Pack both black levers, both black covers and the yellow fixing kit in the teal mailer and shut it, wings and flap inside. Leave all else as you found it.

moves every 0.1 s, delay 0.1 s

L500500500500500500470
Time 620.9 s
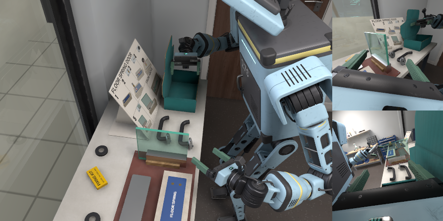C543 R523692517492506401401506509110e594703609 L536703410434507575572533561110e645714393

L495499495500498499500
L487498487500495496500
L476497478500491493500
L467497470501488491500
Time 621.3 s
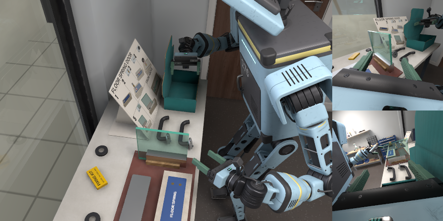C543 R523692517492506401401506509110e594703609 L531703405429511570570529566080e642714389

L461498466501485490500
L457499464501484489500
L455500466500484488500
L453502466500484488500e466492474
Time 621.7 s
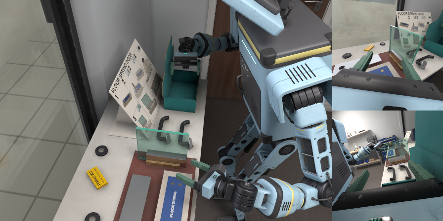C543 R523692517492506401401506509110e594703609 L513702390418522553557517580080e631711377

L452505468500484488500e462493479
L451508470500484488500
L450509473500484489500
L449511476500484489500
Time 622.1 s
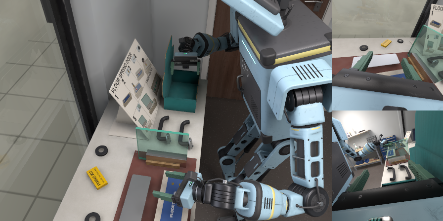C543 R523692517492506401401506509110e594703609 L492705377413536534539508592080e613708368

L449513479500484488500e448498502
L450514482500483488500
L451515487500483488500
L454515490500484488500
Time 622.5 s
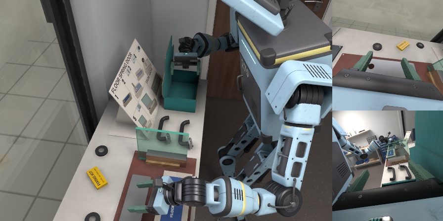C543 R523692517492506401401506509110e594703609 L470710369415551513517502599080e590706371

L456515493501484488500
L458516495501483489500
L459519498500483490500
L461523500500484490500
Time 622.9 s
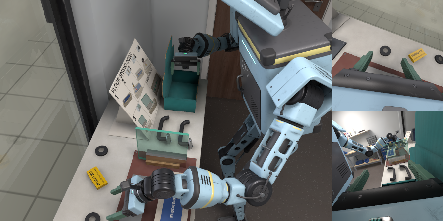C543 R523692517492506401401506509110e594703609 L452717365423564495493499600080e568702379

L468523502500488492500e463482519
L478522502500493496500e476483509
L489517500500497498500e488490503
L496508500
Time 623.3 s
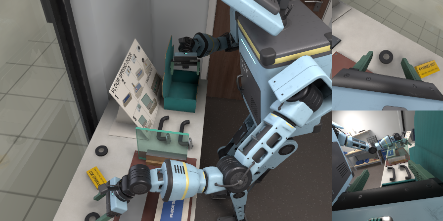C543 R523692517492506401401506509110e594703609 L441725365429569486481500598080e557695384

hold
hold
L499502501
L495511500e496495501
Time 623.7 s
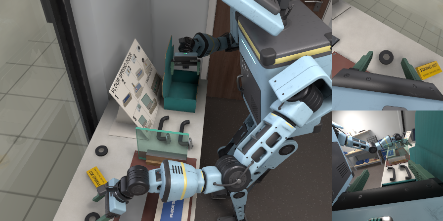C543 R523692517492506401401506509110e594703609 L441726365429569486481500598080e556695385

L491520498e491491502
L489523497e488490505
L489523498e486489508
L491518498e487489507
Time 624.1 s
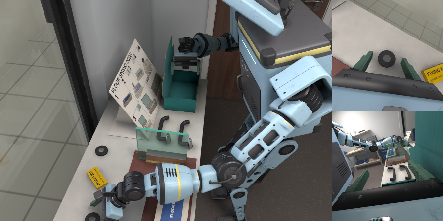C543 R523693517492506401401506509110e594703609 L437735364429570486481500598080e551691387

L494512498e490490506
L497507499
hold
hold
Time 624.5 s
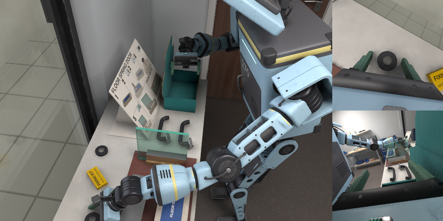C543 R524692517492506401401506509110e594703609 L435738364429569487481499598080e549688388

hold
L500501500499499500463
L500499500
hold
hold
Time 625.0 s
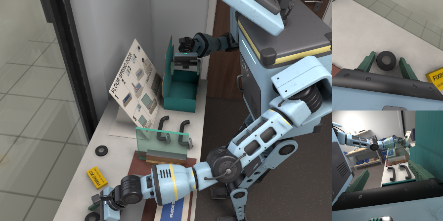C543 R523693517492506401401506509110e594703609 L435738364429569486481500598054e549689388

hold
hold
hold
L500498500
L504490501
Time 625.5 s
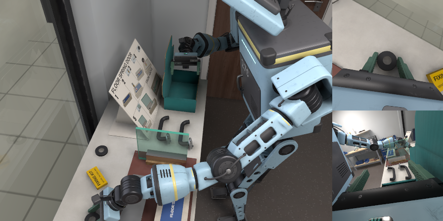C543 R523692517492506401401506509110e594703609 L435738364429569486480500598054e549689388

L510480503
L517470508501502500500
L522464514501504500500
L525461520500505500500
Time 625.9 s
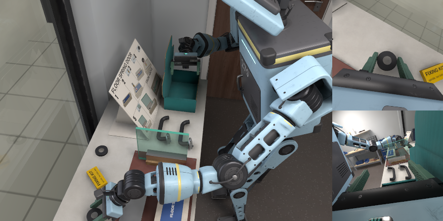C543 R523692517492506401401506509110e594703609 L440728366429569487482500598054e558693380

L527461525500507500500
L527461528501508500500
L528460529501508500500
L528460529500508500500
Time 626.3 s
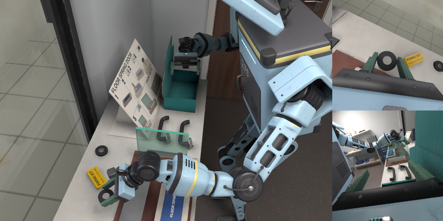C543 R523692517492506401401506509110e594703609 L452711377428569494491500600054e567694372

L528461529500508499500
L528461529501508499500
L529460528501509500500
L529460528500509500500
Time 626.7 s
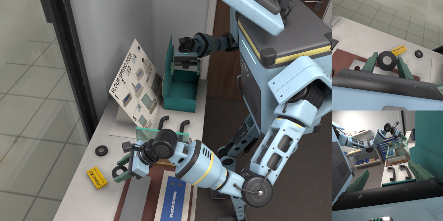C543 R523692517492506401401506509110e594703609 L465694390427569502503500600054e570692367

L529460528500510499500
L528461527501510499500
L526463525501510500500e493491498
L521471520500508500500
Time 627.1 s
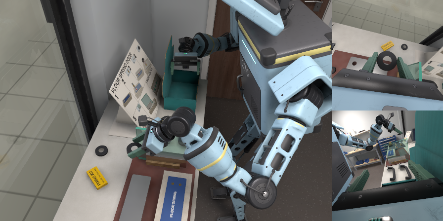C543 R523692517492506401401506509110e594703609 L477677401428569512516500599054e569687365

L515479515500506500500
L508487508501504500500
hold
hold
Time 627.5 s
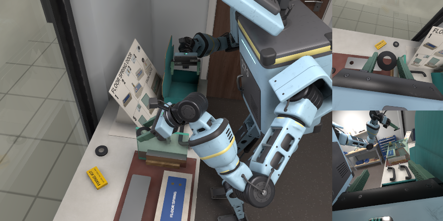C543 R523692517492506401401506509110e594703609 L483669407429569518524500597054e567685365

hold
hold
B499501495
B496504486
B492508475
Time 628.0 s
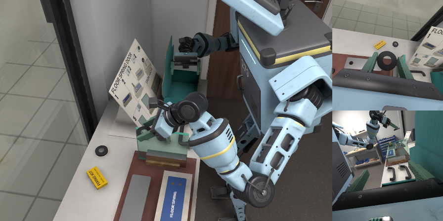C543 R524693518491506401401506510110e597703608 L482670408430569519525499597054e566685365

B489511464
B487514454
B485517445
B483519437
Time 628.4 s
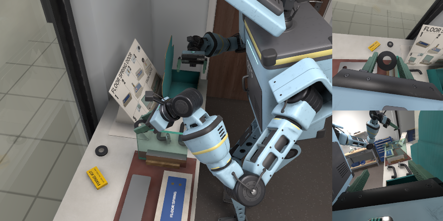C543 R533692523479506402402506521110e619703604 L479670419432569527536500593054e556685366

B481521431
B480523426
B479524422
B478525420
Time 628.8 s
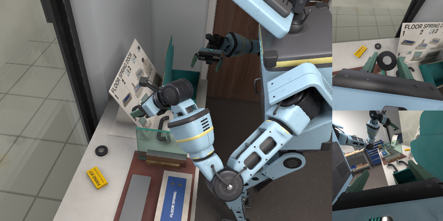C543 R552692530459506409409506541110e654703590 L476669439439569540555500583054e540685372

B478524421
B479524423
B480523424
B481522429
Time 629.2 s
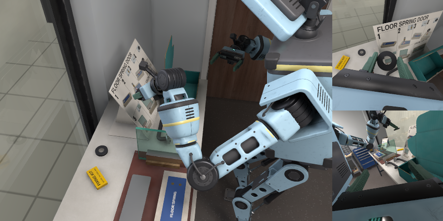C543 R573692532439506421422506562110e686703567 L479669462451569553573500568054e525685382

B482520434
B484518442
B486515450
B489512460
